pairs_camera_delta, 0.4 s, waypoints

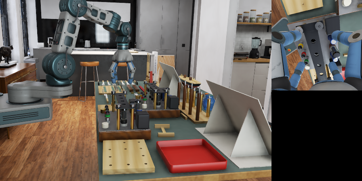R -70 -61 1335, -1 98 21, 68 16 -72, 100, tips 0 -59 158, 59 0 157, 0 59 158, -59 0 157. Base. Camera 470, 2 -98 -21

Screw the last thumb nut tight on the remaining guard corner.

position x=-7 y=-7 z=-44 rotation rx=+0.0 ry=-16.5 rz=-3.3 grip=+1 thumb thumb_x=+0 thumb_y=+0 thumb_z=+0 index index_x=+0 index_y=+0 index_z=+0 middle middle_x=+0 middle_y=+0 middle_z=+0 ring ring_x=+0 ring_y=+0 ring_z=+0 | base forward=+0 left=+0 turn_left=+0.0
